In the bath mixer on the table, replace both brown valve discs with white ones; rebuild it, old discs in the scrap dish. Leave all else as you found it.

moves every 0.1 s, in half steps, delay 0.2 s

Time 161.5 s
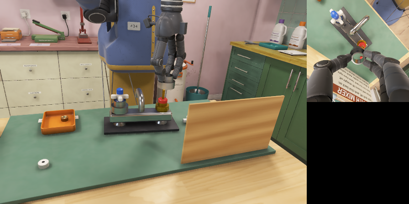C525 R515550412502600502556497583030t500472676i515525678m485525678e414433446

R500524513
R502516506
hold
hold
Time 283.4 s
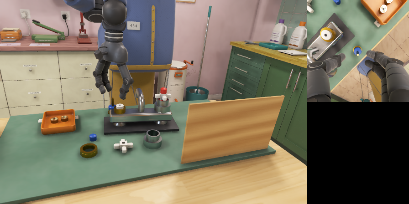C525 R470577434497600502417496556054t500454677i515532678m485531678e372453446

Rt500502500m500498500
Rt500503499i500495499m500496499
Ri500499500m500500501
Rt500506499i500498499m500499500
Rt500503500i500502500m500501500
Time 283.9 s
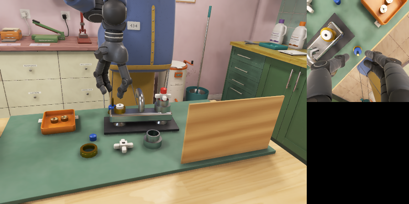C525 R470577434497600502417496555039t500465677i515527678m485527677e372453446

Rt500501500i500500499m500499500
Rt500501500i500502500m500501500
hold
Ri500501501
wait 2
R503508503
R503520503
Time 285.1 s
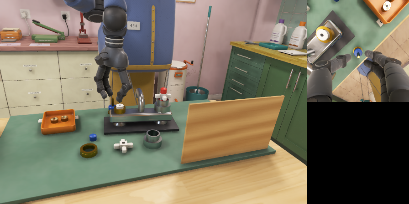C525 R470583434497600502417496555036t500470676i515528678m485528678e373456445

R501534504
R501520504
R501508502
hold
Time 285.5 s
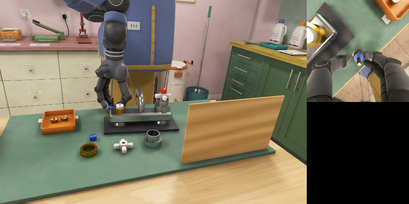C525 R470592434497600502417496555036t500470676i515528678m485528678e375461441

hold
Rt500503501i500496500m500496500
Rt500504500i500495500m500495500
Rt500504500i500495500
Rt500505500i500495500m500495500
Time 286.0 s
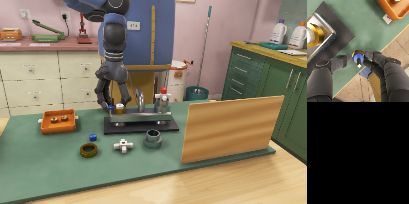C525 R470593434497600502417496556033t500471677i515527678m485527678e375462441

Ri500495500m500495500
Rt500504500i500495500m500495500
Rt500502499i500498499m500499499
Rt500507497i500495498m500495498
Rt500512495i500491496m500491496
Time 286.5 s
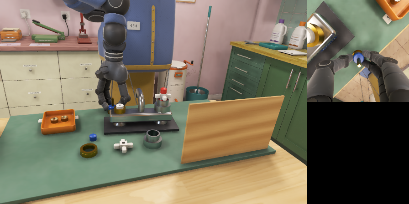C525 R470593434497600502417496556023t500476677i515521678m485522678e375462441

Rt500513495i500490496m500490496
R503494501t500513496m500490497
R503484503
R503470501
R507452489
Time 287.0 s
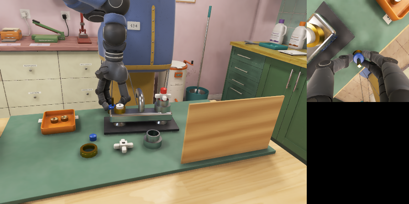C525 R470593434497600502417496556021t500477676i515520678m485521677e375462441

R512434474
R520424456500498500500e507462514
R526424444e519460510
R531430433e527466505
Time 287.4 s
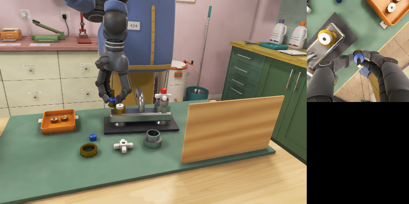C525 R472582430497600502417497555021t500477676i515520678m485521678e374458443

R530438431e532476499
R527458439e530486495
R523478451e527494492
R515500471
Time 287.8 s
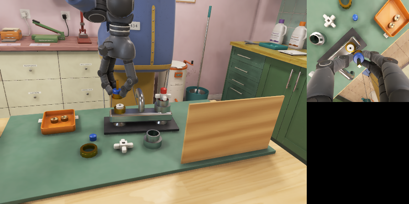C525 R478568414497600502416496555021t500477676i515520678m485521678e382449444

R508510486
R503510497
R501502502
hold
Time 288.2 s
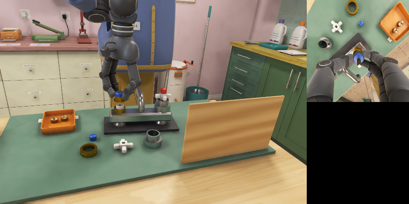C525 R480569410497600502416496555021t500477676i515520678m485521678e385450443

hold
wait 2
R503498503
R501502504
R501504504
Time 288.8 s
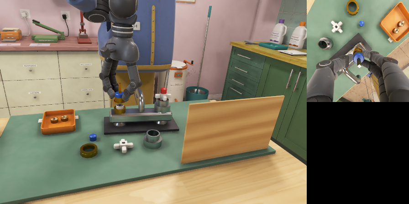C525 R480569410497600502416497555021t500477676i515520678m485521678e385450443

R501506504
R501506504
R501508502
R501506502
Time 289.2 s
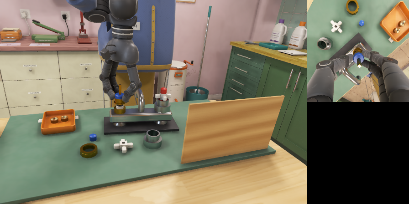C525 R480571410497600502416497555021t500477676i515520678m485521678e385451442

R501506504
R501506504
R503508501
R503508501500502500500
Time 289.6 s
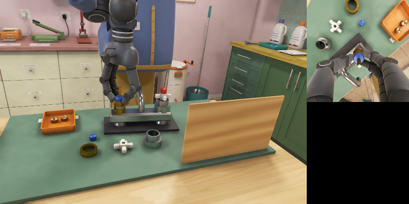C525 R480573410497600502416497555021t500477676i515520678m485521678e385452442

R501506504
R501502504
hold
hold
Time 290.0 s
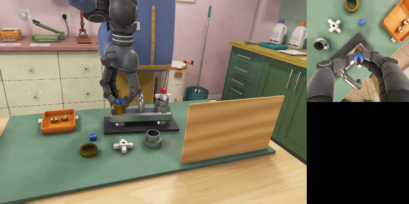C525 R480575410497600502417496555021t500477676i515520678m485521678e385453441

R501500502t500506498i500495499m500495499
Rt500499500i500499500m500499500
Rt500498500i500501500m500501500
Rt500498500i500503500m500503500
Rt500497500i500504500m500504500
Rt500495500i500506500m500506500
Ri500505500
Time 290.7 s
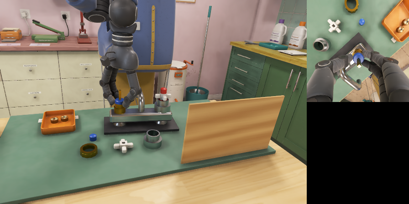C525 R480575410497600502417497555026t500475676i515523678m485523678e385454441

hold
hold
hold
R503490503
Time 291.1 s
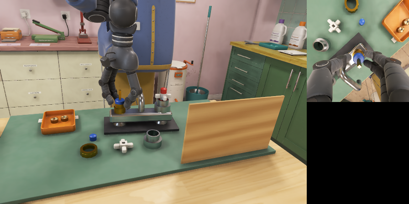C525 R480576410497600502417497555035t500470676i515528678m485528678e385454441

R503478503
R501462502t500492500i500508500m500508500
R500444500500498500500e495472517
R497440491500496500500e495470517
R489454476500492500500e494480513
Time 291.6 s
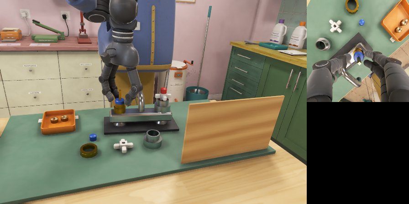C525 R480570410497600502417497555044t500466676i515532678m485532678e384450443

R480482456500488500500
R472508434499482498500
R467528422497478499500
R464542419497476499500
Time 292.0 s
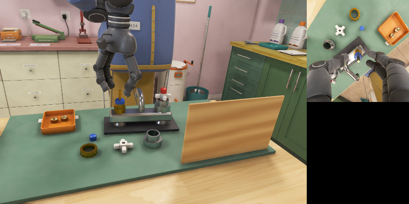C525 R478563405498600502414497551051t500462676i515536678m485536678e383447445

R467552422497474499500e502530482
R467558427497474499500
R471558432497476499500
R474560439497478499500
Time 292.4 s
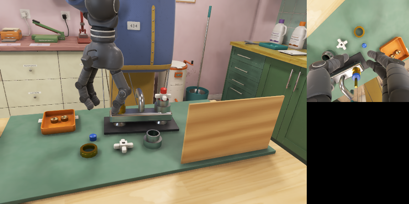C525 R469573385499600501405499532051t500462676i515536678m485536678e384453441

R481552454497484499500e494554479
R489538474497492499500e489554483
R494520489e490538489
hold
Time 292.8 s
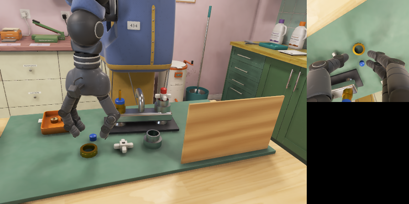C525 R464585373500600501402500519051t500462676i515536678m485536678e383463437

R503498503
hold
hold
hold
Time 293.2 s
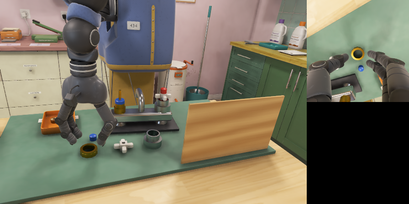C525 R463587372500600500402500519051t500462676i515536678m485536678e383464437

R503504503
R503514503
R503524503
R501530504
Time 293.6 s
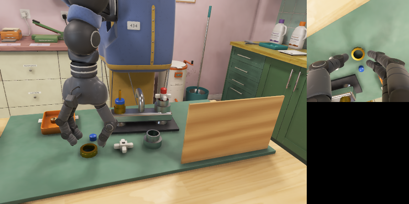C525 R464589372500600500402500519051t500462676i515536678m485536678e383465436

R501526504
R501518504
hold
hold
